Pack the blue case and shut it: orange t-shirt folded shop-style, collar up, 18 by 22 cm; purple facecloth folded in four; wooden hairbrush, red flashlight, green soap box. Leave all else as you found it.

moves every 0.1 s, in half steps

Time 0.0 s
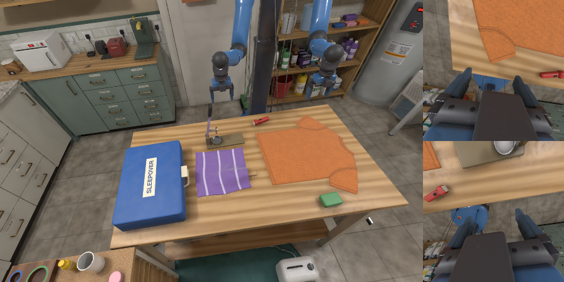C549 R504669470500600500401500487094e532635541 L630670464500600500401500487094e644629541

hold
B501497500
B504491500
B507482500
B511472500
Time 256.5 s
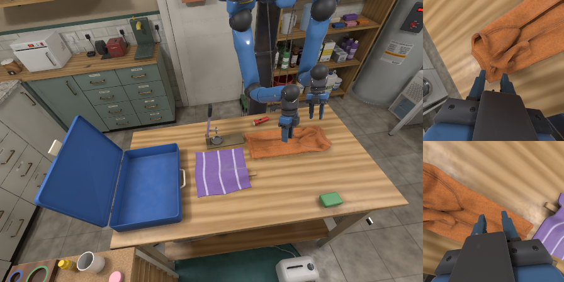C549 R582688408504595469435479427036e551671490 L626688441506590456420530551035e638680531

R563500497506428519500 L504504503505478509500
R563502497507428517500 L502506503505478509500
R562504500507426517503 L503508501505478509500
R561506502507426517500 L503508501505478509500
R561506502508426518500 L504508503505478509503
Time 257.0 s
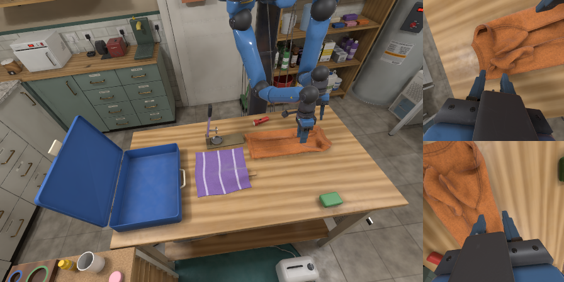C549 R599689408505598480502480402039e560664483 L627690442507592462408521534035e637680529

R556504501508426518500 L503508501505478509500
R550504504507426517500 L502508499505478509504
R547506506507428512500 L501510502503478510500
R544508505507428508503 L501510502503478510500
R542510506507426505500 L503510501505480509500
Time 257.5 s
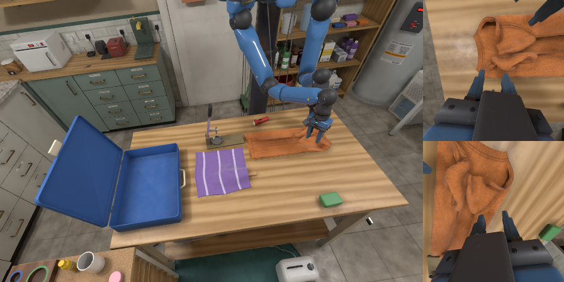C549 R613691408502599490568491427039e569656477 L628692442506594467402511514039e637680527

R540510505506426503500 L502512499506478510500
R537510504507428505500 L502512499506478510503
R532512505507428505500 L500512500505478509500
R531514506507426505500 L499512498505478509500
R526512506506432506500 L499510498504480507500
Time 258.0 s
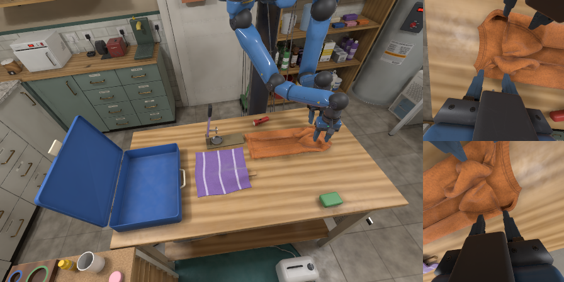C549 R623695410501600499599499489042e575649473 L628696441504596473400502493042e637680525

R515506503504458503500 L500506500503488505500
hold
L500498500
hold
hold
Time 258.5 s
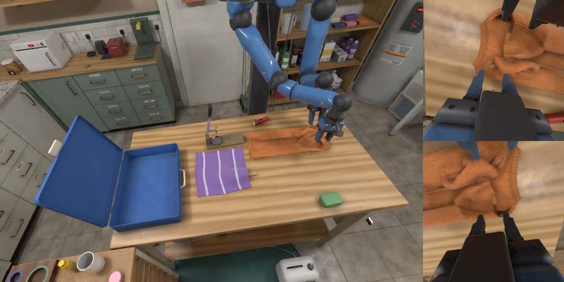C549 R625696410500600500600500508042e577647473 L628697441503597475401500487042e637679525

hold
R500512500 L500506500
R502524499 L500514500502502499500
R504528500 L502516499
R506524499497500499500 L502516499502502499500
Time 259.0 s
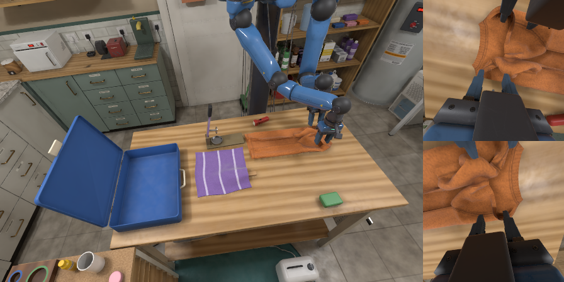C549 R626700410500600501600500507042e577647473 L628699441503597475401500488042e637680525

R507518501 L501514502502502499500
R511516503 L501514502503502501500
R517514502 L500514500503502501500
R520514503 L502514499502502499500
R518512504 L502516499502504499500
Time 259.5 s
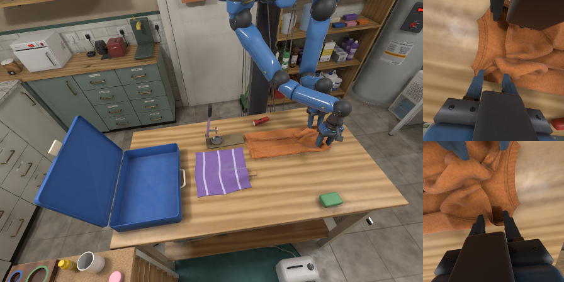C549 R630705410500600499600500507042e579645473 L629703441503597478400501490042e638680526

R514512504 L500516500
R511510503 L500514500502502499500
R508508502 L500512500
L500508500
hold
